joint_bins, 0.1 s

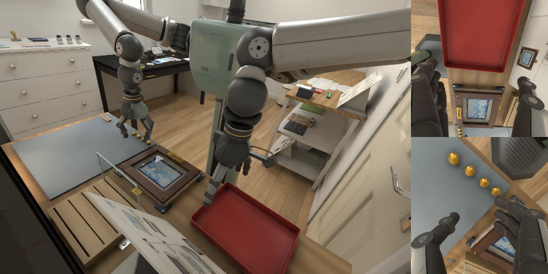R joints 110 33 -115 126 -70 6 47, 416 -144 71, 0 -1 -100, -67 74 -1, 59, tips 0 -44 145, 23 33 147, 0 33 147, -23 32 147. L joints 128 52 -125 124 -74 16 -23, 444 273 142, 0 -1 -100, 100 0 0, 126, tips 0 76 145, 23 -74 146, 0 -74 147, -23 -72 149. Torso joints 690. Base. Camera 763 404 498, -69 -46 -56, -60 79 11

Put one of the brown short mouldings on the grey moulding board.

126 124 130 125 128 128 142 98 128 127 128 128 128 128 128 128 128 128 128 128 128 128 128 128 128 128 128 255 128 128 128 128 128 128 128 128 128 128 129 129 128 128 128 128
